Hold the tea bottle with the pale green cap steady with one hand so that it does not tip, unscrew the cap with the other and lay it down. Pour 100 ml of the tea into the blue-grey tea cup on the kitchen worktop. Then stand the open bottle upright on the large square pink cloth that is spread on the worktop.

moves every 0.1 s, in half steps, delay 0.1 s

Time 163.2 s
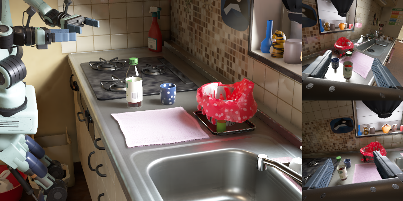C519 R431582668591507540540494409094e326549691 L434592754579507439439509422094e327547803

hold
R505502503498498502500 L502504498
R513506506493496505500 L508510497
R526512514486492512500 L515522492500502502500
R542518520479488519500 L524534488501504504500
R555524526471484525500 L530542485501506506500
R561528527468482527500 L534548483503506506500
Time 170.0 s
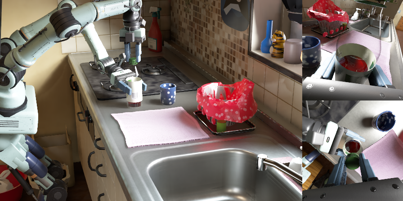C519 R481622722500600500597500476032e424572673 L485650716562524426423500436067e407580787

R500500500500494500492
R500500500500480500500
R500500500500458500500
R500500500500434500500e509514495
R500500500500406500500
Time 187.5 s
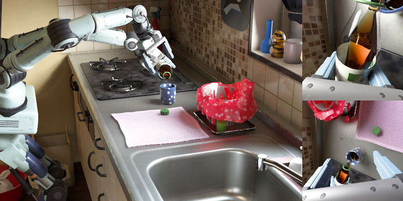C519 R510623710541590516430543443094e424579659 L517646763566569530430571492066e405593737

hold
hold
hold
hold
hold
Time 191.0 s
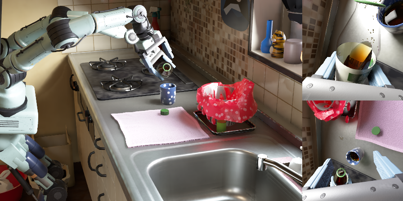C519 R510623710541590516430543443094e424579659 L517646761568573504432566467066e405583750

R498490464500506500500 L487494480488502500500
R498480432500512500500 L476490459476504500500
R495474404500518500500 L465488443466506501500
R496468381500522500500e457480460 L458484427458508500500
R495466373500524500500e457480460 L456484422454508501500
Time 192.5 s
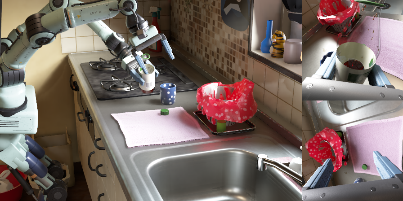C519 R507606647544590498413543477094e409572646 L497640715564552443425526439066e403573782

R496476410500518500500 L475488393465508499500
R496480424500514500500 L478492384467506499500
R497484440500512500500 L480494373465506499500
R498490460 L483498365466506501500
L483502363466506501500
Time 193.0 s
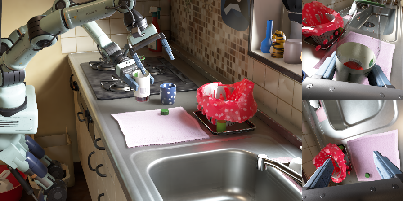C519 R507602633544590494411543485094e411574645 L493639692560537429422511439066e406577772

L485516375470504501500
R500500498 L486532395474504500500
L489548429482502499500
L494554458
L497548480
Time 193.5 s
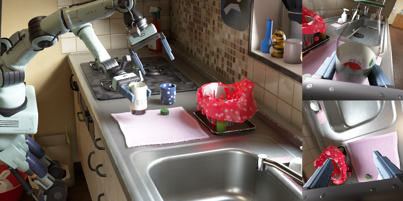C519 R507602632544590493411543486094e411574645 L490645673558525423420501440066e410587759

L499536494498500500500
L500522500
hold
hold
hold
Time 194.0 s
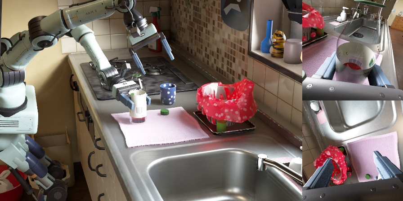C519 R507602632544590493411543486094e411574645 L490649672558524422420500440066e412590758

L500502500500500500528
hold
hold
hold
L495500505
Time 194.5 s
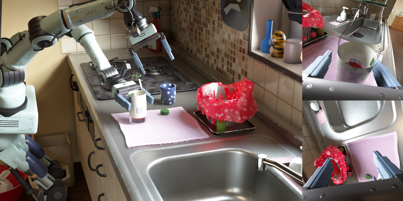C519 R507602632544590493411543486094e411574645 L490650672558524422420500440094e412590758

L486496516
L473490535
L458480557
L445468575505498503500
L438454584509496509500
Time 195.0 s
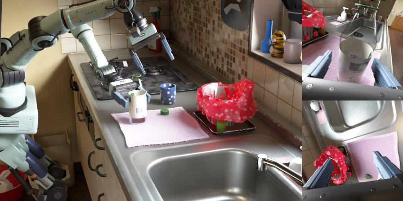C519 R507602632544590493411543486094e411574645 L485647679558525423420500440094e409583763

L440442584517492516500
L445432575523490521500
L452424566528486526500
L457420559531486528500
L460418559531484528500
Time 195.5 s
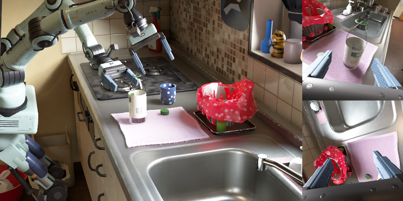C519 R507602632544590493411543486094e411574645 L473633695559545433425499433094e395563773

L462420556531484528500
L465430550528486524500
L474444538523490521500
L482462527516492514500
hold
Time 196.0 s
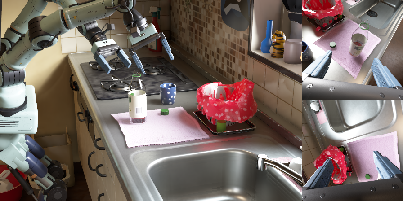C519 R507602632544590493411543486094e411574645 L468621703556563447431500427094e384555781

hold
hold
hold
L500500500
hold
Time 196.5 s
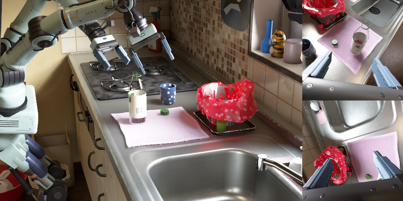C519 R507602632544590493411543486094e411574645 L467620704556564448432500427094e383554781

hold
hold
hold
hold
hold
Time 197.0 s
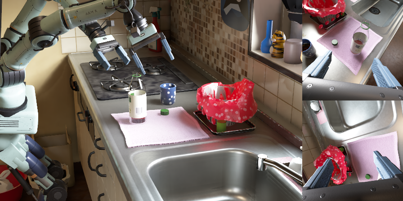C519 R507602632544590493411543486094e411574645 L467620704556564448432500427094e383554781

hold
hold
hold
hold
hold
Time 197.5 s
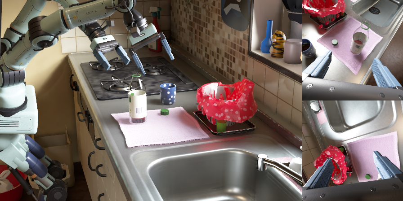C519 R507602632544590493411543486094e411574645 L467620704556564448432500427094e383554781

done
